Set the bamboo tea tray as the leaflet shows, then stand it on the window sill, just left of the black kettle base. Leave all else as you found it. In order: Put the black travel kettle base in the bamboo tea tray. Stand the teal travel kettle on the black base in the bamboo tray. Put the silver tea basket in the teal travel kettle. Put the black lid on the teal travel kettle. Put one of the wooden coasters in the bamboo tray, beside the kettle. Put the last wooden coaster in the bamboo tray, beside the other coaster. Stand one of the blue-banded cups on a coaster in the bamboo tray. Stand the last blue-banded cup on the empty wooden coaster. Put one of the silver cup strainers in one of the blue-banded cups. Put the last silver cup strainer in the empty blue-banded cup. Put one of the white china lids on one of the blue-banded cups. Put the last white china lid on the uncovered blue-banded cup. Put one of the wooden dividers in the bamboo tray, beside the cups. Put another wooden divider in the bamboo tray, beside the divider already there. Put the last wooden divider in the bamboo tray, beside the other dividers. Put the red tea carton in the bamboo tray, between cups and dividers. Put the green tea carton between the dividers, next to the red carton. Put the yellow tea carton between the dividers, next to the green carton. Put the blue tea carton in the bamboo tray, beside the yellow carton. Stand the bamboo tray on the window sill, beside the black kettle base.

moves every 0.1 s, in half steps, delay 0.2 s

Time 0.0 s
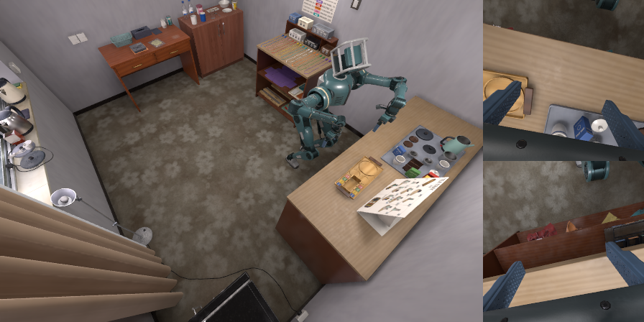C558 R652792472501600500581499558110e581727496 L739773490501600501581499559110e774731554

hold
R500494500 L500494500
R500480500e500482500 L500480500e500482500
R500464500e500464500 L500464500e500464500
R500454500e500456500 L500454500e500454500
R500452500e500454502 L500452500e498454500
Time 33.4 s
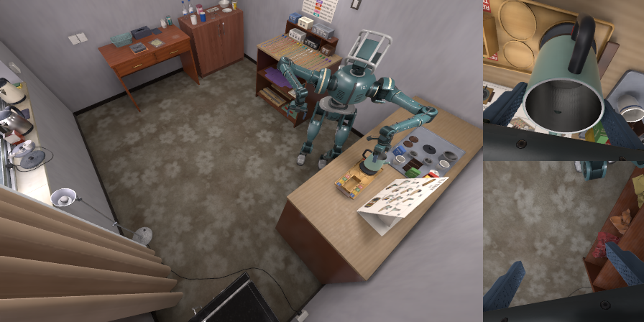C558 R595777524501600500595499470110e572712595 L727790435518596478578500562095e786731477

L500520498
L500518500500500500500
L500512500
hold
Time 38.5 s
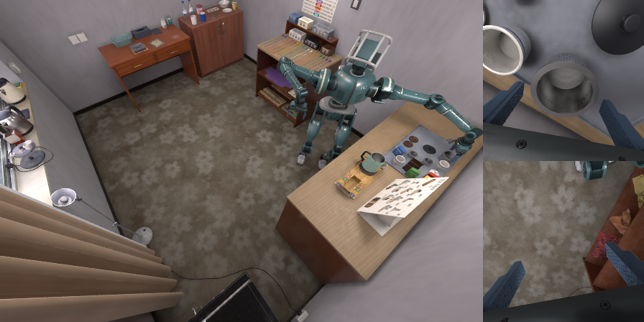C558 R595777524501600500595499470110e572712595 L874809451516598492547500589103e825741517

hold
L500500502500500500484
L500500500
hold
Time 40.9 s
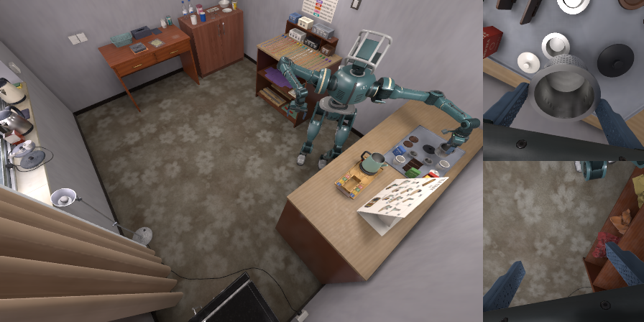C558 R595777524501600500595499470110e572712595 L838781447516598490557499582091e828740527

L391480488502510502500
L391482490502510500500
L391484490500510500500
L391486490500510502500
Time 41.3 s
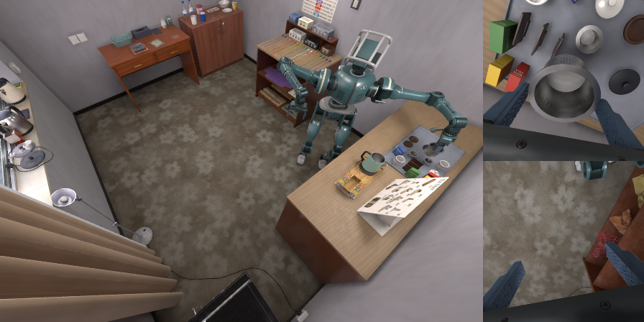C558 R595777524501600500595499470110e572712595 L814776444515598489563499578091e826739521

L391486490500512502500
L391486490500512500500e473484451
L391488490500510500500e468478446
L391488488500510500500
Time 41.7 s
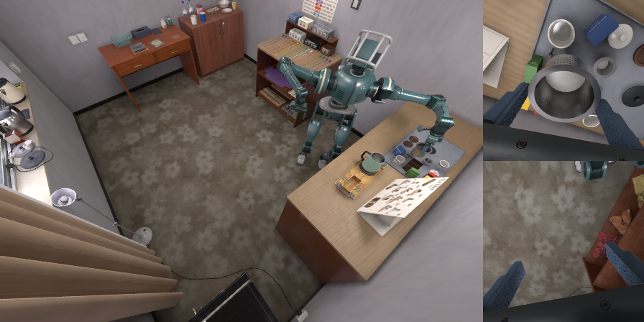C558 R595777524501600500595499470110e572712595 L790773442514598488569499572091e821737511

L391490488500510500500
L391490488500510502500
L393492489500510502500
L393494489500510500500
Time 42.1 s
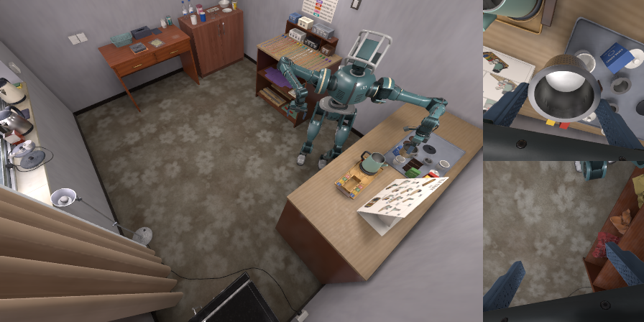C558 R595777524501600500595499470110e572712595 L766771439513598487574499567091e812733497

L391496488498510500500e435480445
L391498488498510500500
L402500490500510500500
L414504492500508502500
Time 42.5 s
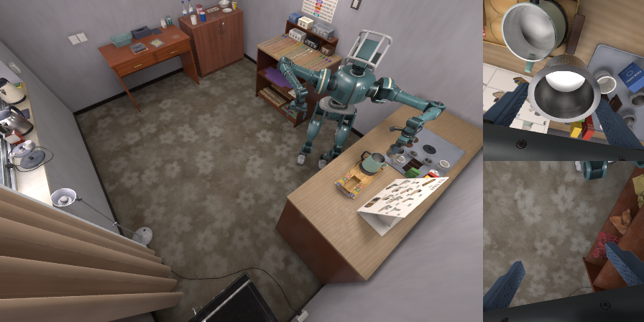C558 R595777524501600500595499470110e572712595 L742770436512598485579500561091e798729485

L439510495500506502500
L461512496498504500500
L481508497
L494502499500502500500
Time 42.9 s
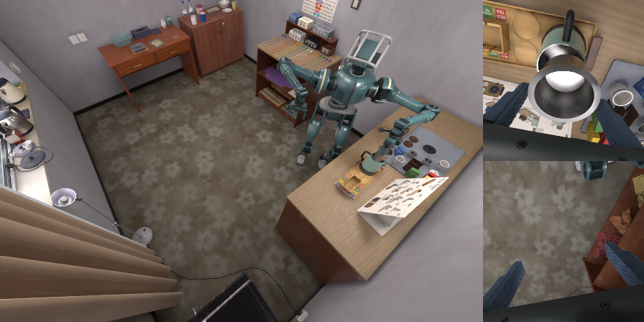C558 R595777524501600500595499470110e572712595 L728772435511598485582500558091e787729478

hold
hold
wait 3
L502500502
hold
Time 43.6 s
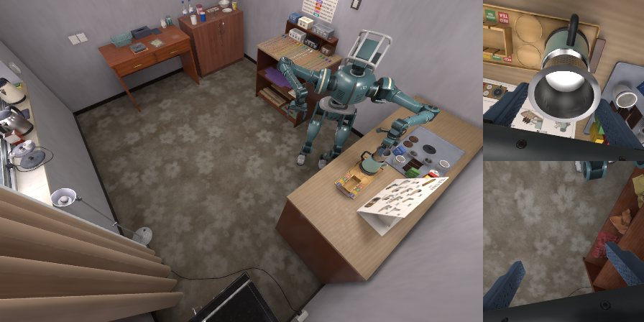C558 R595777524501600500595499470110e572712595 L727772435511598485582500557091e787729478

hold
hold
L500512498498500502500
L497526496
L499534496498500502500
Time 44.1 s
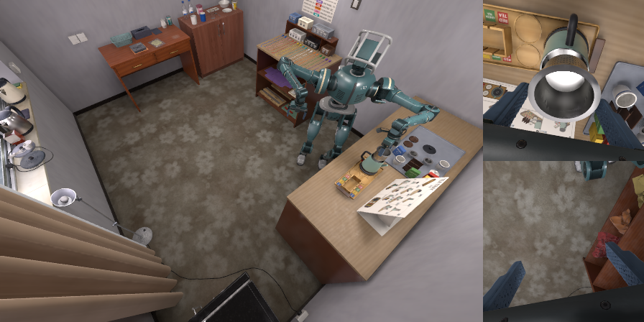C558 R595777524501600500595499470110e572712595 L727772435511598484582500557091e787730478

L498536498
L500536500e504508501
L500534500
L500534500
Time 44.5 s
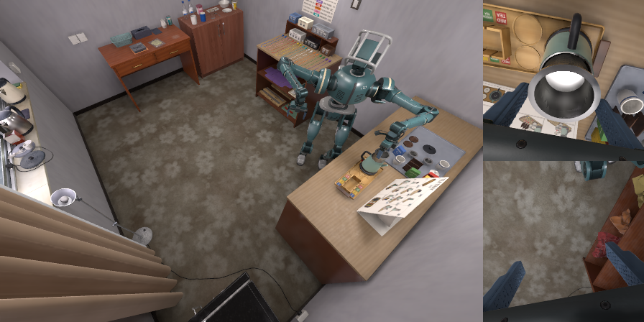C558 R595777524501600500595499470110e572712595 L727780434509598483582502557091e788732478

L500536500
L500528500
L500520502
L500510500
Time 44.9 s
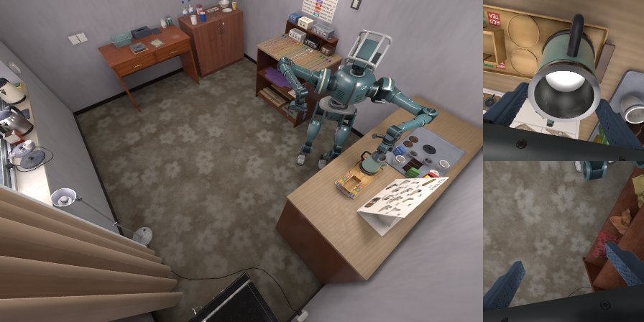C558 R595777524501600500595499470110e572712595 L727788434509598483582502557091e788735478

hold
L500500500
hold
L500500500500500500510
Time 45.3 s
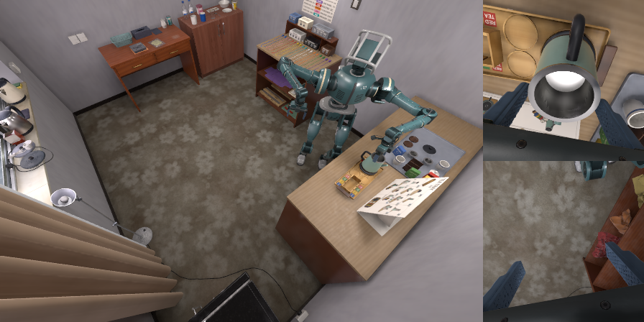C558 R595777524501600500595499470110e572712595 L727790435509598483582502557091e788736478

L500500500500500500509
hold
hold
hold
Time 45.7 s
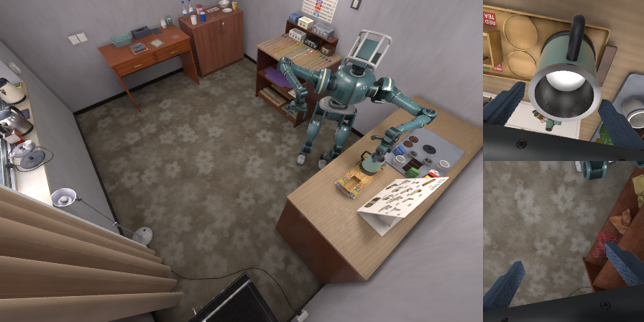C558 R595777524501600500595499470110e572712595 L727790435509598483582502557100e788736478

hold
L515478504
L534458509502500502460
L561464519502500502460
L587482528504498501460
L600494532504498501460
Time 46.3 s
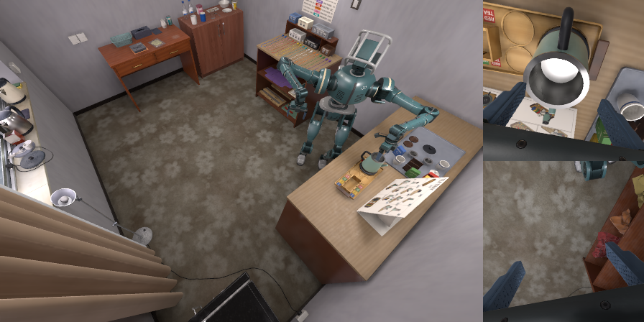C558 R595777524501600500595499470110e572712595 L734783437509598484582502557089e795734482

L600500532504500501460
L597506530504500501467e569504569
L599508530504500501500
L599510530504500501500
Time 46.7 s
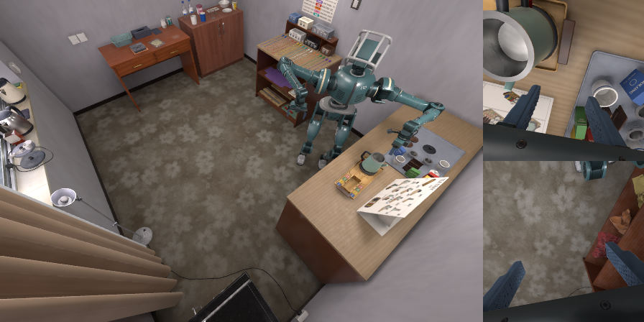C558 R595777524501600500595499470110e572712595 L756783444507599487582501557053e812736496

L600512532504500501500
L598514532504500501500
L597514530504500501500
L597516530504500501500
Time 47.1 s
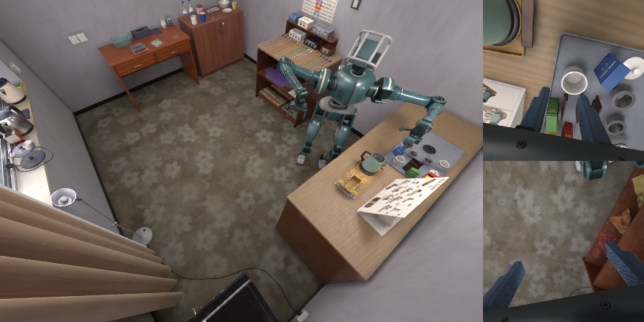C558 R595777524501600500595499470110e572712595 L778786451506599490582501557038e823738514

L597518530504500501500
L597518530504498501500
L597518530
L597520530502500502500e510510557
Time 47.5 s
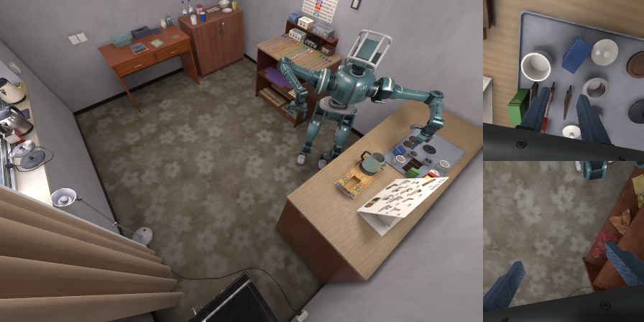C558 R595777524501600500595499470110e572712595 L800789458504600493582501557038e829740530

L597522528504500501500e505510550
L597524528504500501500e504506542
L597526530504500501500e502506538
L597528530
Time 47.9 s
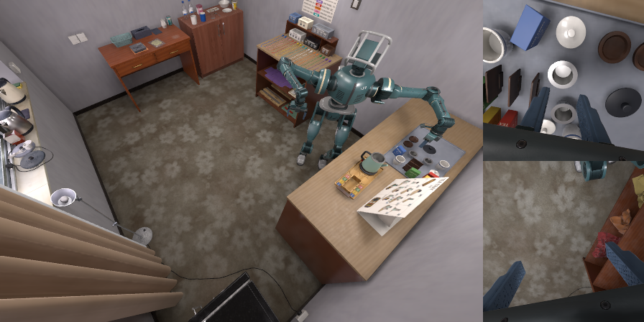C558 R595776524501600500595499470110e572712595 L821794464502600496582501557038e830742541

L593528529502500502500
L593532529504500501500
L591534527504500501500
L580538525
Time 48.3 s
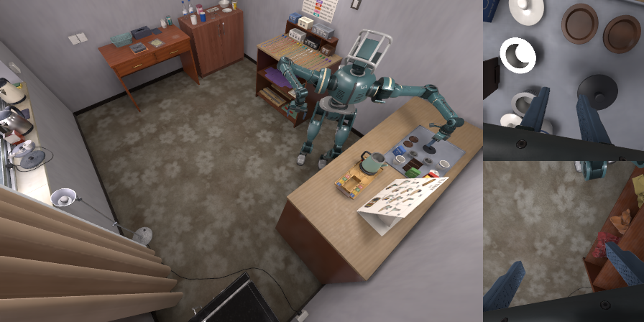C558 R595777524501600500595499470110e572712595 L842801471501600498582500557038e831742546

L570538520502498500500
L549536515
L527532508500500500500
L513518504
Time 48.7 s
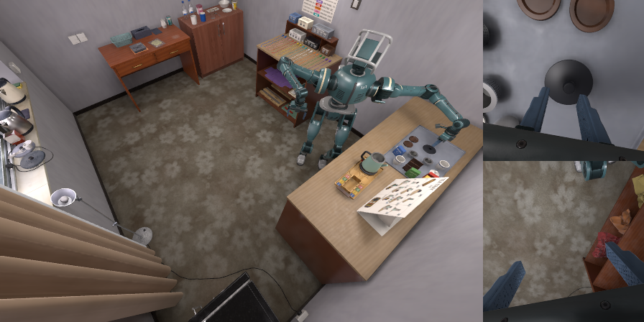C558 R595777524501600500595499470110e572712595 L857809476500600500581500558038e831742545

hold
L500500500
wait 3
L498500498
hold
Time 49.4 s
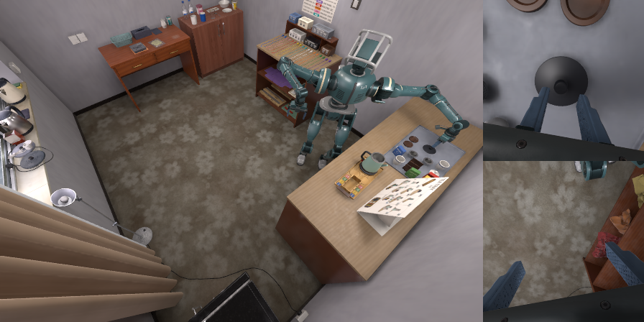C558 R595777524501600500595499470110e572712595 L859811477500600500582500558038e831742545

hold
hold
L498514498
L496530499
L498534498
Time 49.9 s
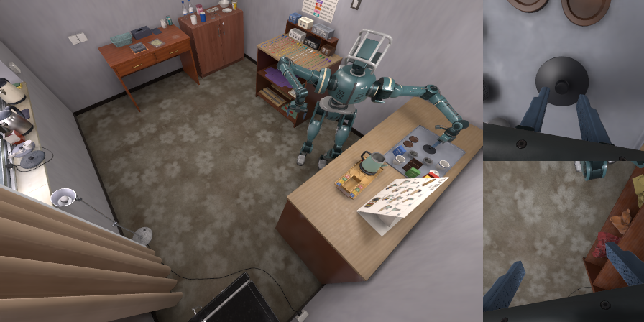C558 R595777524501600500595499470110e572712595 L859811476500600500582500558038e831742544

L500534498e499508492
L498528500500502500500
L500518500
L500508500
